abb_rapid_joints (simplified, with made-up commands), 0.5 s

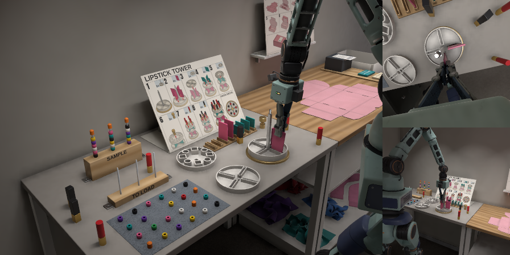R joints 30 35 -16 120 28 24 -45, 350 -295 847, 8 -3 -100, -40 -92 -1, 3. Torso joints 370. Base. Camera 148 854 1408, 38 -82 -43, -91 -41 -3
MoveAbsJ [30.3,34.8,-16.1,120.1,27.8,24.2,-44.9], v10, fine, tool0;
g_MoveTo 2.8;
Set_torso [369.9];
Set_base [0.0,0.0,0.0];

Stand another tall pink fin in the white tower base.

MoveAbsJ [26.8,37.5,-19.6,117.0,28.0,28.2,-43.7], v30, fine, tool0;
g_MoveTo 0.0;
